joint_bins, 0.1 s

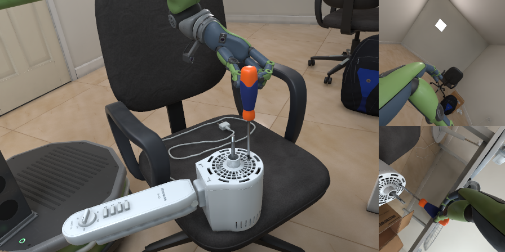R joints 93 61 26 113 31 -98 -111, 62 -772 768, -88 -45 -15, 47 -84 -25, 21, tips 27 49 145, 24 87 145, 6 82 147. L joints -21 52 0 139 -4 -83 56, 533 -86 1014, 38 -88 -27, -92 -36 -12, 118, tips 15 27 141, 23 -110 144, 6 -110 144. Torso joints 526. Camera -432 -980 987, 72 47 -52, 50 -86 -10

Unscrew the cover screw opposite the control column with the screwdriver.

128 127 126 131 123 130 129 12 128 128 128 128 128 128 128 128 128 128 128 128 128 128 128 128 255 128 128 128 128 128 128 128 128 128 128
